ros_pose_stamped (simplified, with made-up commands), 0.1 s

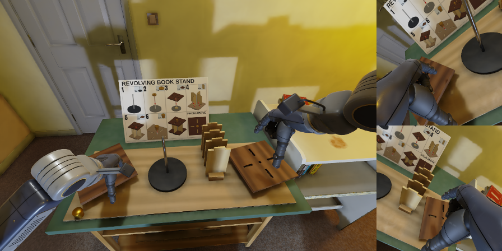R 406 -229 285, 0 17 -99, 100 1 0, 72, tips 15 -12 123, 15 105 124, 6 44 74, -10 40 67, -22 39 60. L 422 193 137, 0 0 -100, -100 0 0, 72, tips 15 12 123, 15 -105 124, 6 -44 75, -10 -40 66, -21 -39 60. Base. Camera 118 -6 605, 76 -5 -64, -7 -100 0
right_pose: {position: {x: 0.4064, y: -0.2295, z: 0.2850}, orientation: {x: -0.701, y: -0.708, z: -0.060, w: 0.062}}
right_gripper: {position: 0.0719}
right_thumb: {thumb_x: 0.0151, thumb_y: -0.0123, thumb_z: 0.1230}
right_index: {index_x: 0.0152, index_y: 0.1054, index_z: 0.1237}
right_middle: {middle_x: 0.0059, middle_y: 0.0437, middle_z: 0.0742}
right_ring: {ring_x: -0.0104, ring_y: 0.0398, ring_z: 0.0666}
right_little: {little_x: -0.0215, little_y: 0.0387, little_z: 0.0599}
left_pose: {position: {x: 0.4216, y: 0.1927, z: 0.1374}, orientation: {x: 0.707, y: -0.707, z: 0.000, w: 0.001}}
left_gripper: {position: 0.0717}
left_thumb: {thumb_x: 0.0151, thumb_y: 0.0123, thumb_z: 0.1230}
left_index: {index_x: 0.0150, index_y: -0.1053, index_z: 0.1237}
left_middle: {middle_x: 0.0063, middle_y: -0.0436, middle_z: 0.0747}
left_ring: {ring_x: -0.0098, ring_y: -0.0398, ring_z: 0.0662}
left_little: {little_x: -0.0214, little_y: -0.0388, little_z: 0.0597}
base: {forward: 0.0000, left: 0.0000, turn_left: 0.000}

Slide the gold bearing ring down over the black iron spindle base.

right_gripper: {position: 0.0717}
right_thumb: {thumb_x: 0.0149, thumb_y: -0.0120, thumb_z: 0.1231}
right_index: {index_x: 0.0150, index_y: 0.1057, index_z: 0.1242}
right_middle: {middle_x: 0.0062, middle_y: 0.0439, middle_z: 0.0744}
right_ring: {ring_x: -0.0104, ring_y: 0.0397, ring_z: 0.0668}
right_little: {little_x: -0.0212, little_y: 0.0387, little_z: 0.0597}
left_pose: {position: {x: 0.4332, y: 0.2058, z: 0.1359}, orientation: {x: 0.707, y: -0.707, z: -0.010, w: 0.004}}
left_gripper: {position: 0.0541}
left_thumb: {thumb_x: 0.0151, thumb_y: 0.0003, thumb_z: 0.1250}
left_index: {index_x: 0.0150, index_y: -0.0883, index_z: 0.1257}
left_middle: {middle_x: 0.0063, middle_y: -0.0435, middle_z: 0.0746}
left_ring: {ring_x: -0.0099, ring_y: -0.0397, ring_z: 0.0666}
left_little: {little_x: -0.0212, little_y: -0.0388, little_z: 0.0595}
base: {forward: 0.0000, left: -0.0001, turn_left: 0.000}
